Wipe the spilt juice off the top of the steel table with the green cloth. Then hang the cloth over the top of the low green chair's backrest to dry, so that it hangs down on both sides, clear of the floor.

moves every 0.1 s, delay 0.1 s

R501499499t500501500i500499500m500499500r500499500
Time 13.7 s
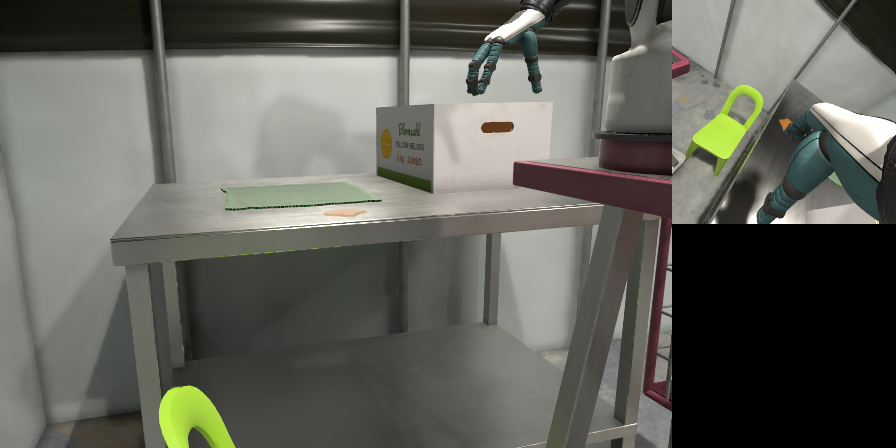C512 R581493486500600500403500476096t515488623i521606624m504606625r487607622e605380424

R499498500500501499500t500512501i500488501m500488500r500488500
R495498502499504498500t500512501i500486501
R490497504498507496500t500514501i500487500m500488500r500489500
R485497505497510494500t500513500i500488500m500488500r500488500
R480496506496513493500t500512500i500488500m500488500r500488500
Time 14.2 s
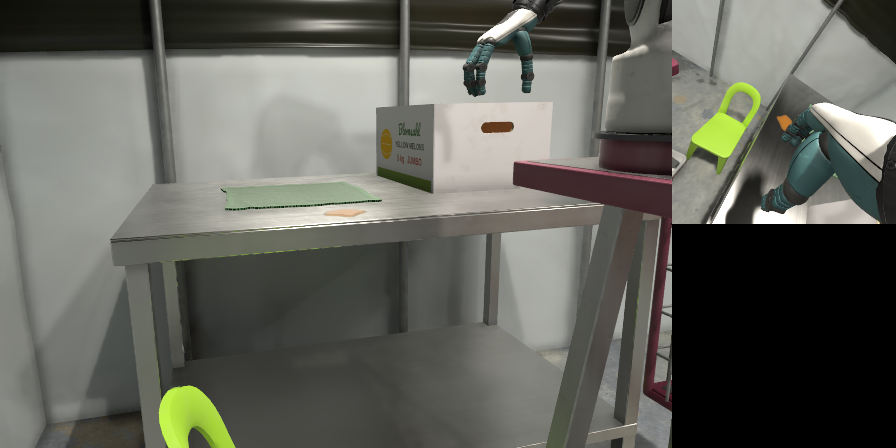C512 R577492488505600497402504483074t515503625i521590625m504593625r488593622e603379424

R478496507495514492500t500512500i500488500m500488500r500489500
R477497508495515492500t500509500i500495500m500489500r500490500
R478497509496515491500t500503500i500496500m500495500r500495500
R478497509496515491500t500502500m500496500r500496500
R477498508496515492500t500503500i500497500
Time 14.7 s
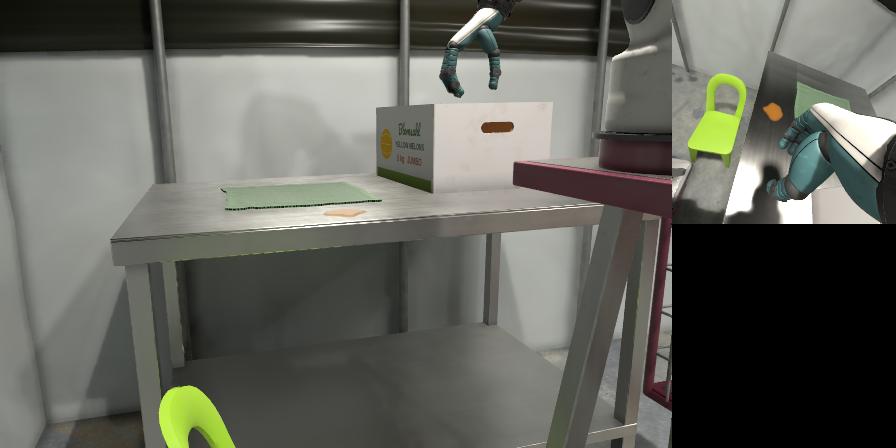C512 R566491492518597486402519508046t515516624i521577625m504577625r488578622e594379425

R475499508497515492500t501515498i500491499m500495499
R473500508498515492500t500506499i500496499m500498499
R469502509500516493500t500497500i500502500m500501500
R469503509501516493500
R468504509501516493500
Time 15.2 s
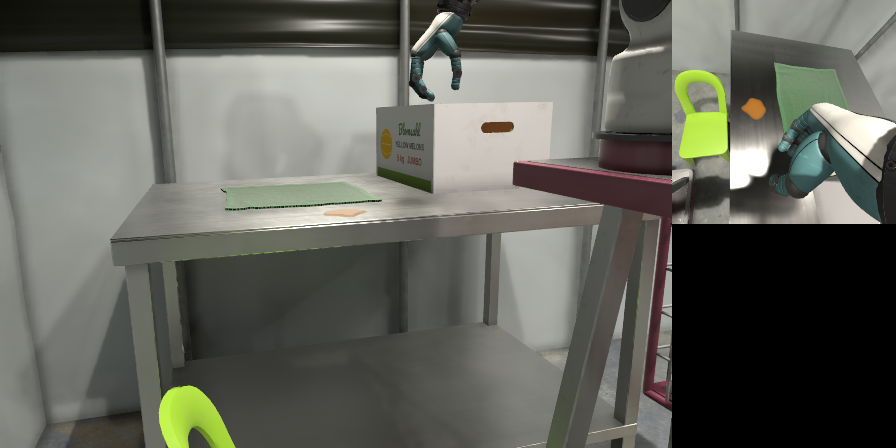C512 R553492496525594476411532532034t515524624i521572625m504574625r488576622e583380427

R468506509501516493500
R467510508503516493500
R466511507505516494500
R466514506507515495500
R466516506508515495500
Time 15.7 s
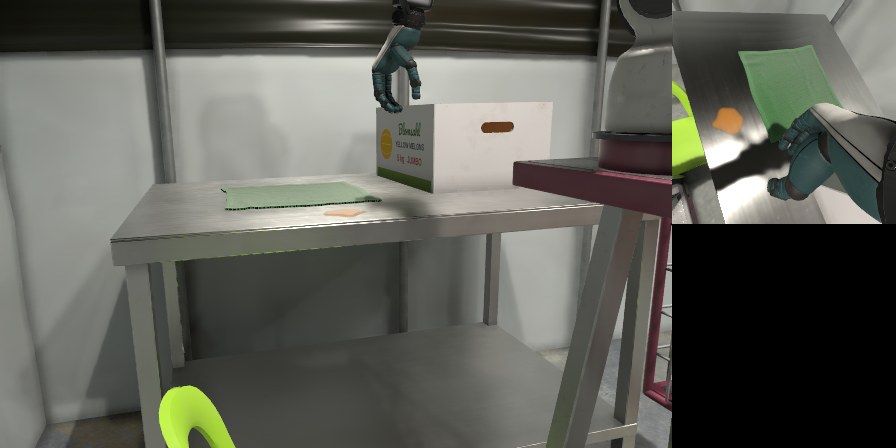C512 R533497501529591471431541560042t515518624i521575625m504575625r488576622e568384429

R465519505509515495500
R464521505509516495500
R465522505509516497500
R467523505509515500500
R467525503509515503500
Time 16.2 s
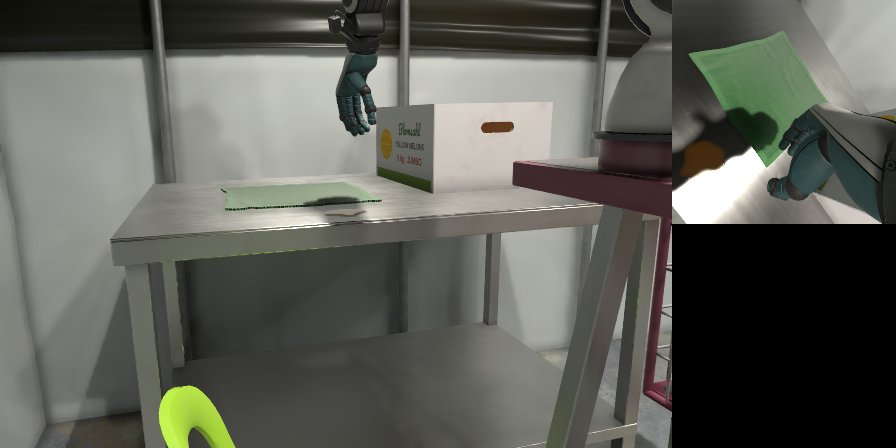C512 R513509505529593476455535582042t515518624i521575625m504575625r488576622e545392427

R467527503509515504500
R470526503509515504500
R471526503509515504500
R475525503508511505500
R476526503508505507500
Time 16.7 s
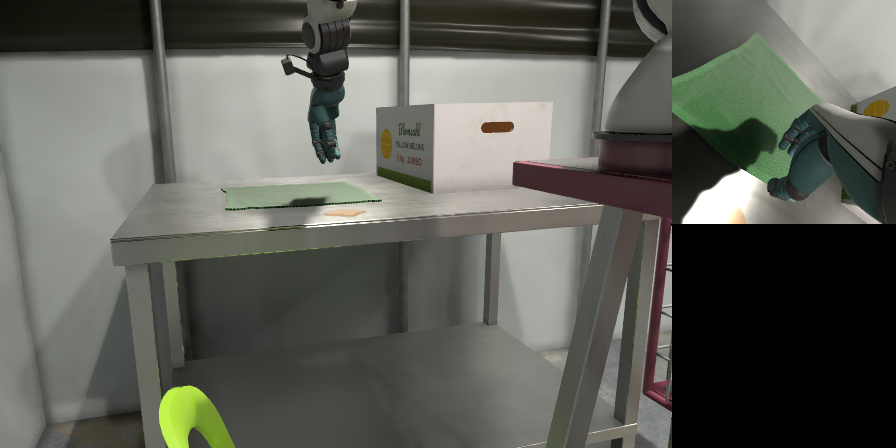C512 R497523508518597484476520595042t515518624i521575625m504575625r488576622e523405421

R477527503508502509500
R478528502508500509500
R483524502507500508500
R488519502506500507500
R493510501504500505500
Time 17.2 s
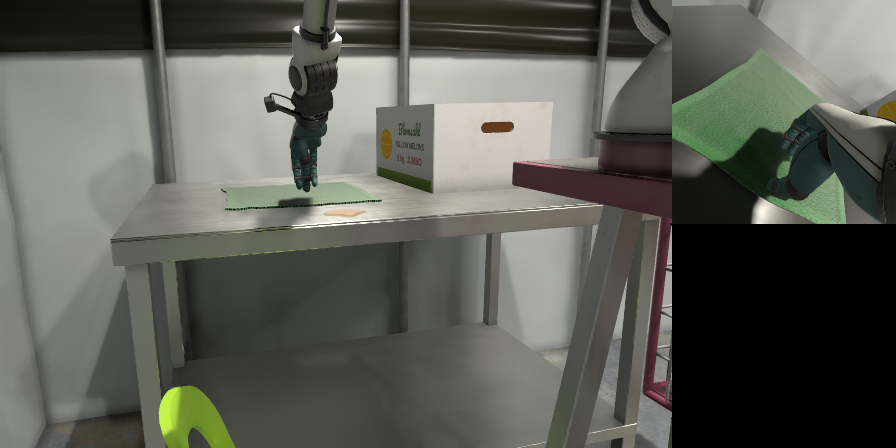C512 R484539510503600498479503598042t515518624i521575625m504575625r488576622e513417422

hold
hold
hold
R501498500
R501499500
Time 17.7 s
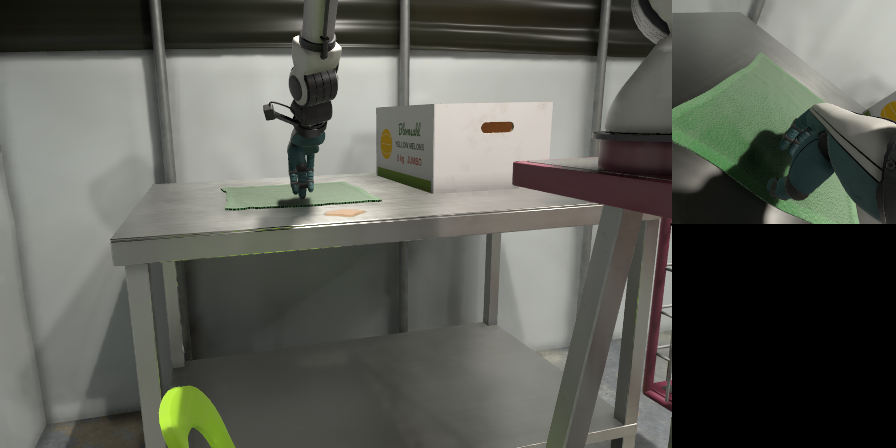C512 R482541510500600500479500598042t515518624i521575625m504575625r488576622e512419423

R501504500
R501508499
R501507499
R501503499
R501501500
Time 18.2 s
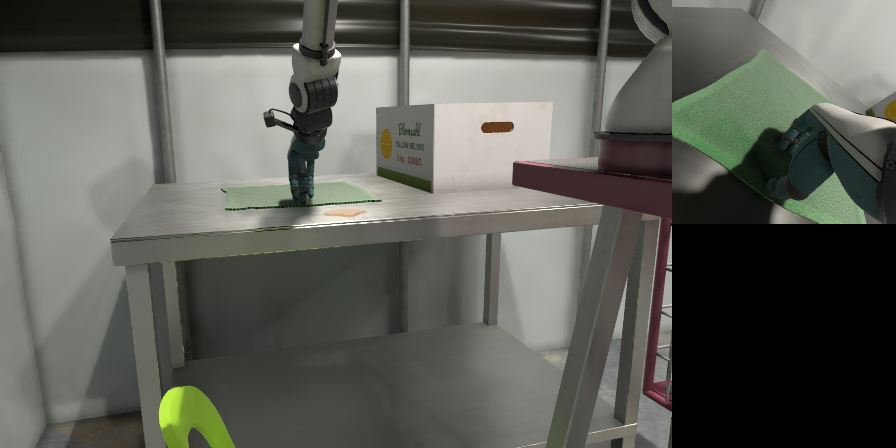C512 R482544510500600500479500598042t515518624i521575625m504575625r488576622e512421424

R502501500
R502501500
hold
R501501499
hold
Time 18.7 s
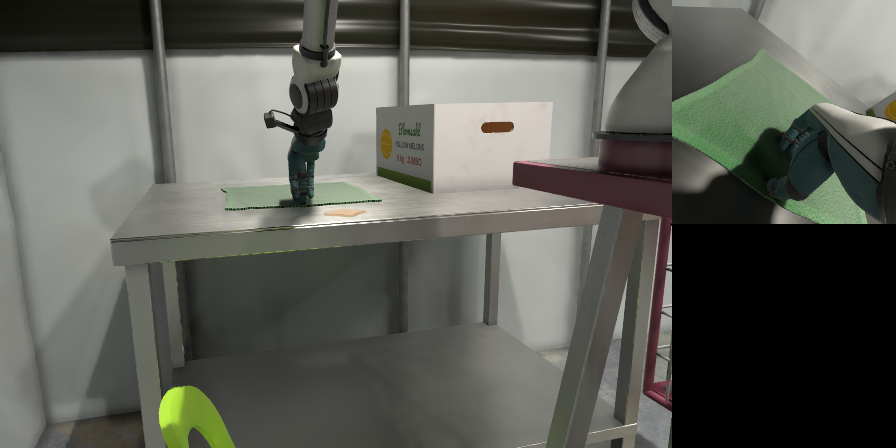C512 R482544511500600500479500598042t515518624i521575625m504575625r488576622e512421424

Ri500501501m500501501
hold
Rt500505500i500496500m500496500r500495500
Ri500494500m500495500
Ri500494500m500495500r500495500
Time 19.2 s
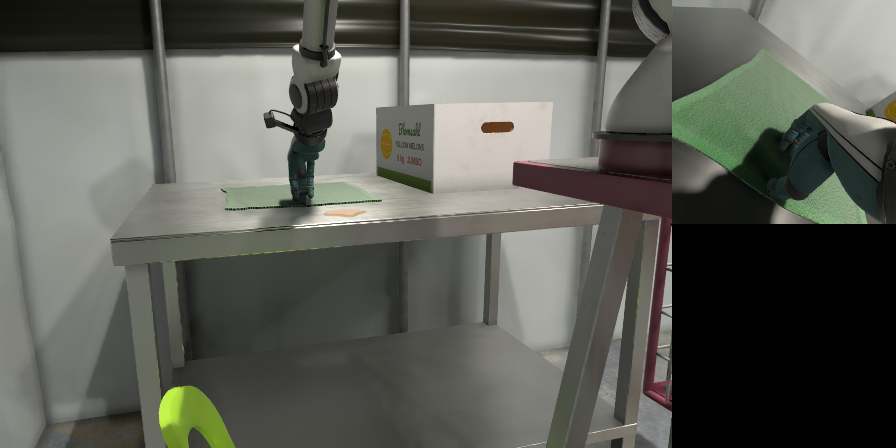C512 R482544511500600500479500598039t515520624i521573626m504573625r488574622e512421424

Rt500504500i500494500m500495500r500495500
Rt500504500i500494500m500495500r500494500
R502501499t500504500i500494500m500495500r500494500
Rt500504500i500494500m500495500r500494500
Rt500504500i500493500m500495500r500494500
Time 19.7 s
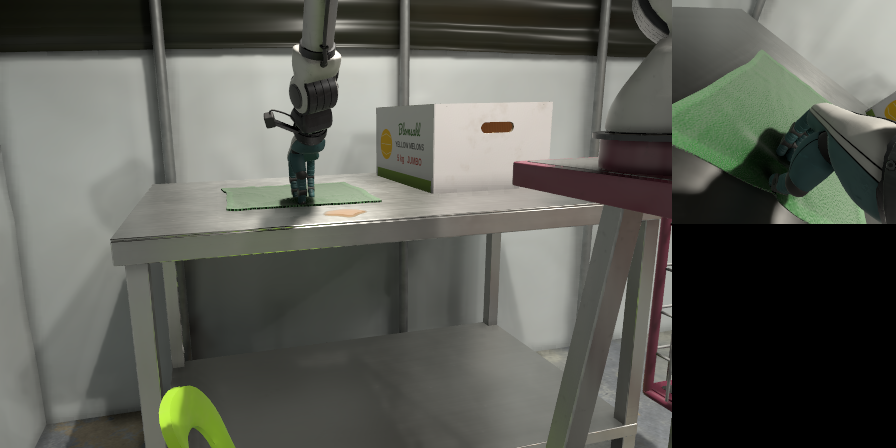C512 R482544511500600500479500598025t515525624i521565626m504565625r488565622e512421424

Rt500505500i500493499m500495500r500494500
Rt500505500i500493499m500495500r500494500
Rt500505500i500494500m500495500r500494500
Rt500505500m500496500r500494500
Rt500505500i500495500m500496500r500494500
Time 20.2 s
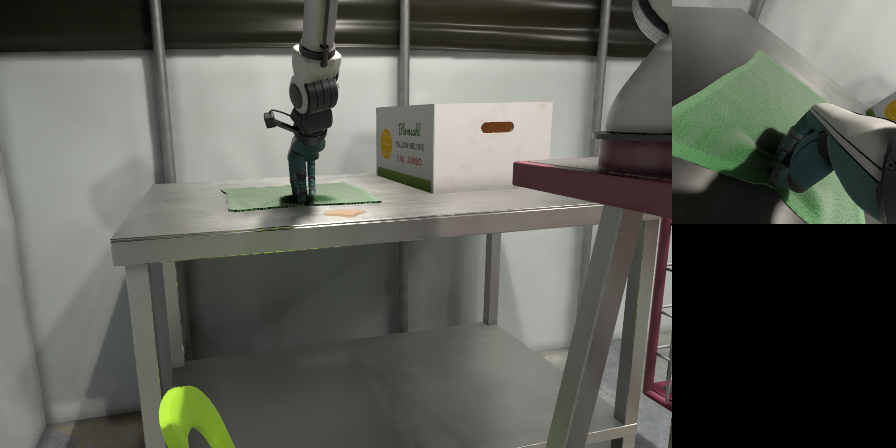C512 R482544511500600500479500598011t515531624i521555626m504557625r488555622e512421424

Rt500505500i500494499m500496500r500494500
Rt500506500i500494499m500496500r500494499
Rt500507499i500494498m500496500
Rt500502499m500495500
Rt500502499i500498499m500495500
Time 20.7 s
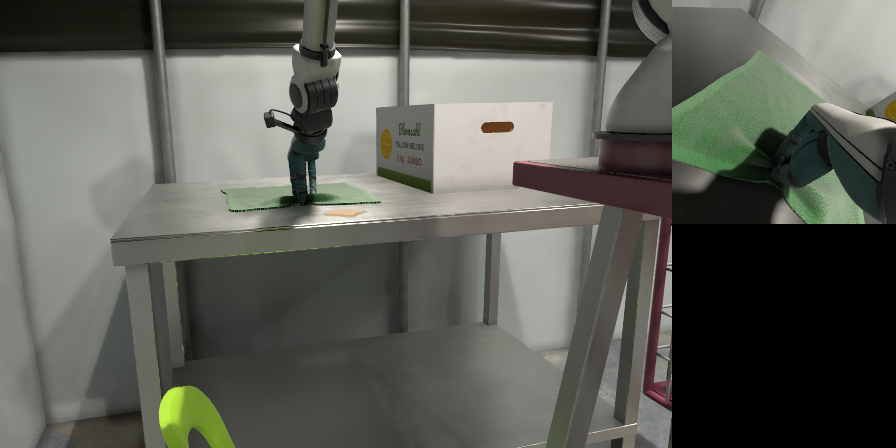C512 R482544511500600500479500598003t515534625i521551626m504552626r487547621e512421424

Rt500506498i500498499m500499499
R502500498t502523493i499489496m500496497
R502501498t504538483i498480490m501492494
Rt506545475i497474486m501488493
hold
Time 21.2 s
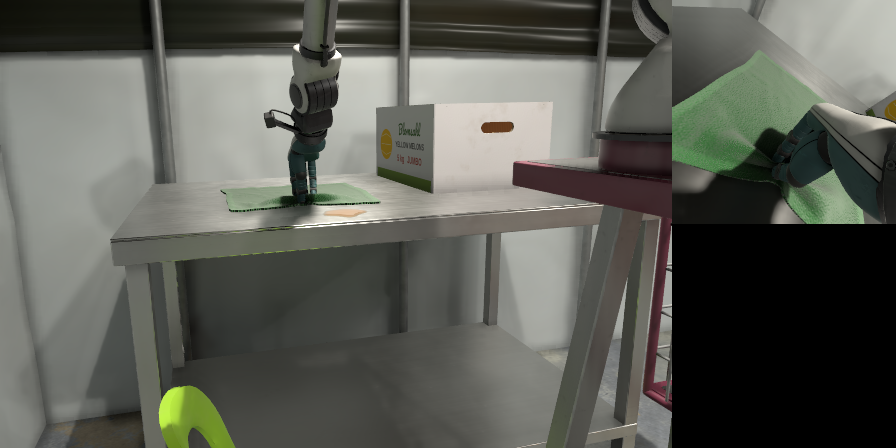C512 R482544511500600500479500598001t515536625i521551626m504551625r487547621e512421424

hold
hold
Ri497473486m500487493
hold
hold
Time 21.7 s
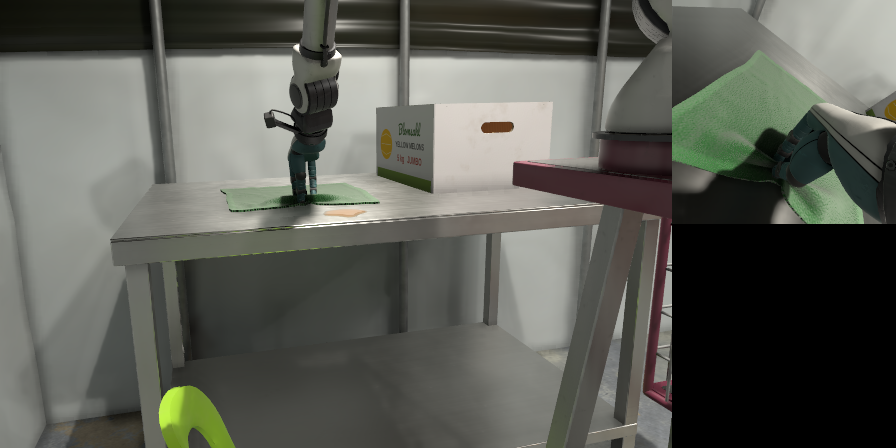C512 R482544511500600500479500598000t516536625i521551626m507552626r487547621e512421424

hold
hold
R505501496
R511501492
R518501488
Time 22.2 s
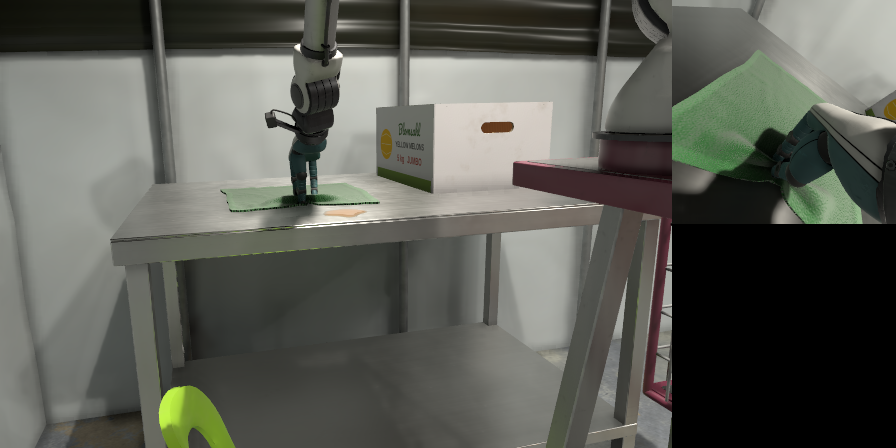C512 R483544510500600500479500598001t516536625i522551626m508552626r487547621e512421424

R523501484
R525501482
R526501482
R525501480
R522501477
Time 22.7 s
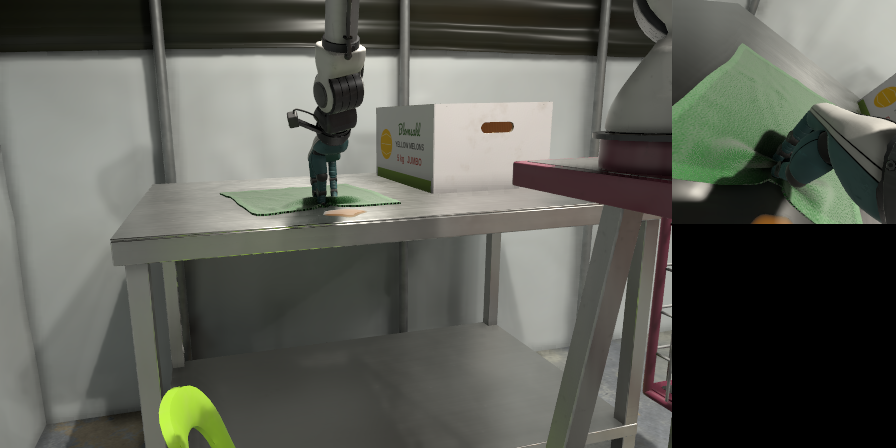C512 R495544502499600501479499598001t516536625i522551626m508552626r487547621e516414424

R518501474
R514501472
R511501470
R509501470
R509501469
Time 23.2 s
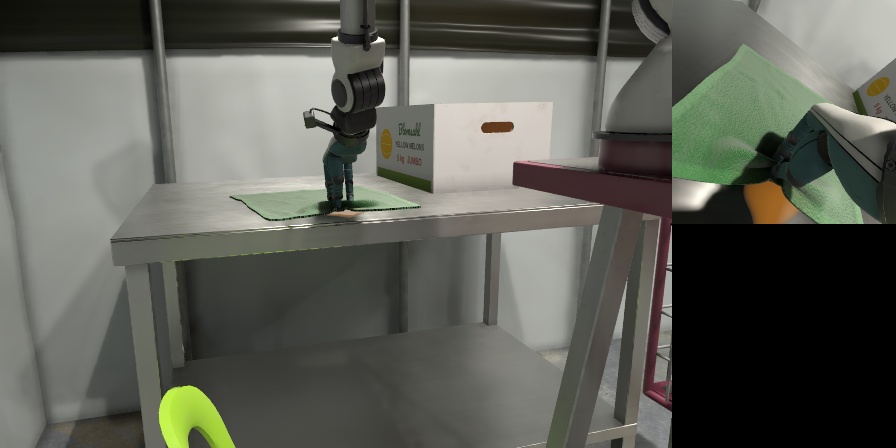C512 R502544489499600501479499598001t516536625i522551626m508552626r487547621e518409419

R509501470
R508501473
R507501478
R505501485
R503501492
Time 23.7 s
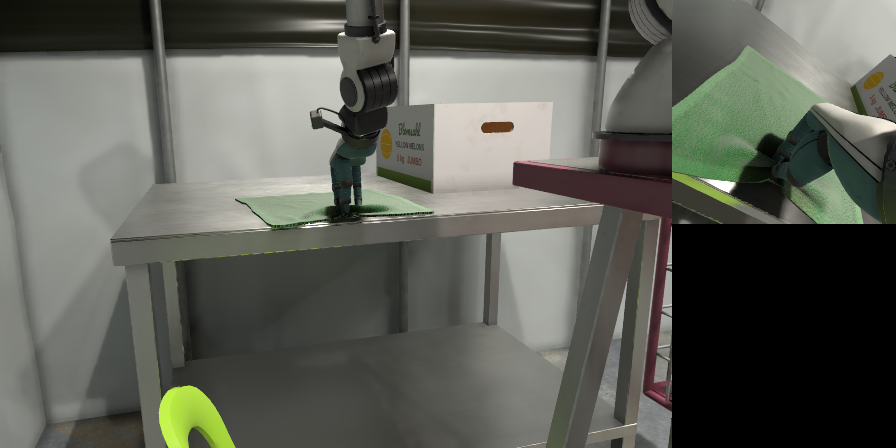C512 R505544476500600501479499598001t516536625i522551626m508552626r487547621e517406412

hold
hold
hold
hold
R502501492
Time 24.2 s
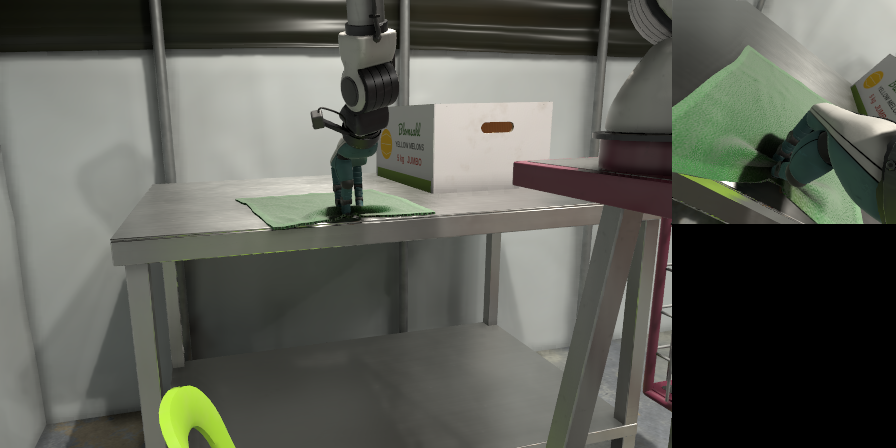C512 R505544475500600500479500598001t516536625i522551626m508552626r487547621e517405411

R503501485
R495501483
R483501486
R478501489
R481501491
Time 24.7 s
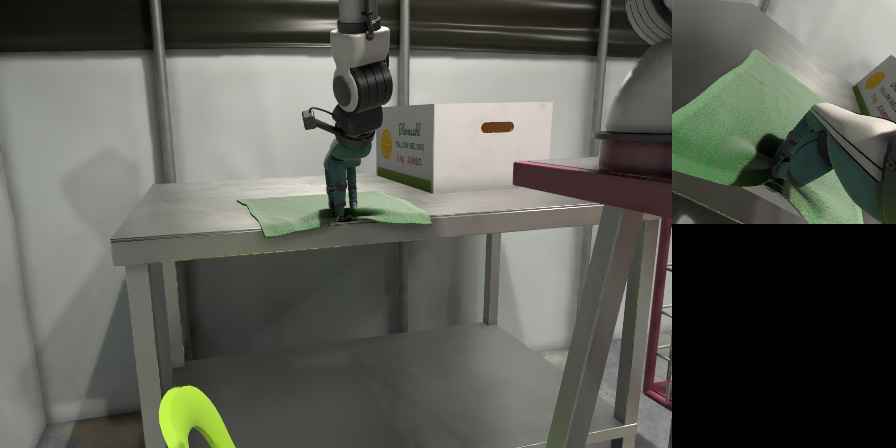C512 R501544470500600500479500598001t516536625i522551626m508552626r487547621e515405406

R488501494
hold
hold
hold
hold
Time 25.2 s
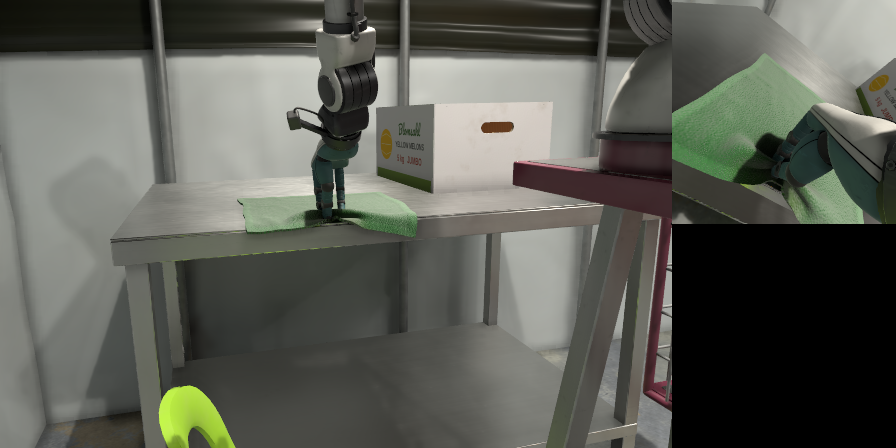C512 R497544468500600500479500598001t516536625i522551626m508552626r487547621e512407401

hold
R500497499
R498493496500497500500
R495487492500494500500
R491477488500490500500
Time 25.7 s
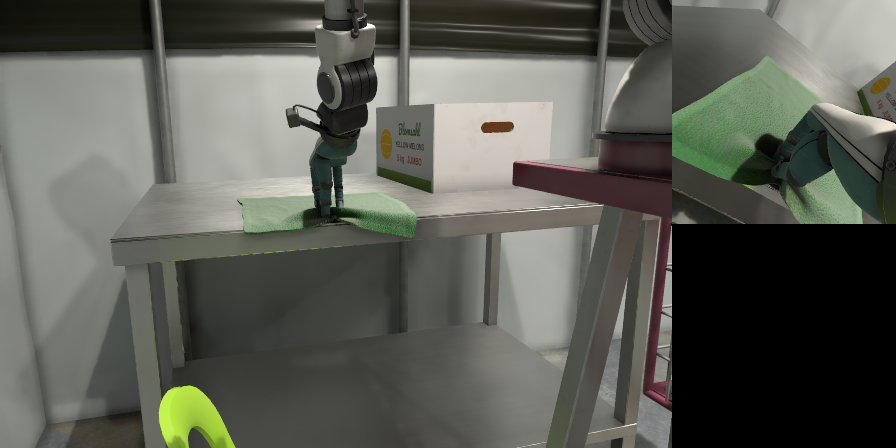C512 R496543467500600500476500597001t516536625i522551626m508552626r487547621e513406401

R487468484500487500500
R483464479500485500500
R478464474500485500500
R476469472500485501500
R478478473500485501500
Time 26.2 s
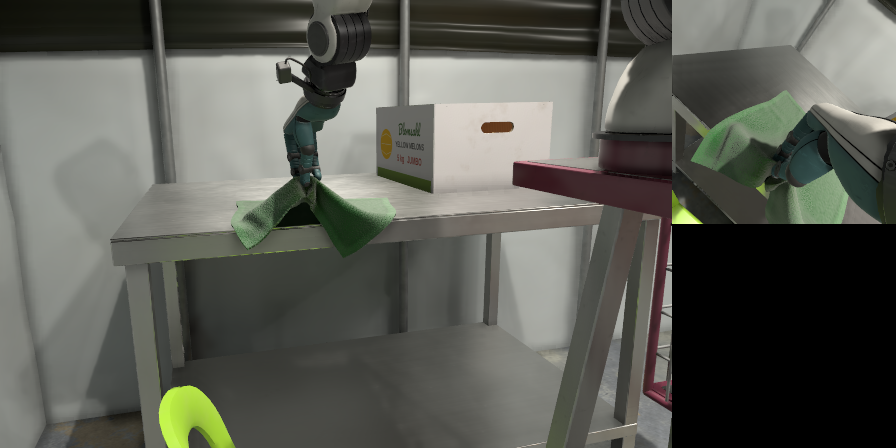C512 R487528458500600500455500589001t517536625i522551626m508552626r487547621e523393393

R480486476500484501500
R482490478500482501500
R481492477500482501500
R478492474500483502500
R475492470500482502500
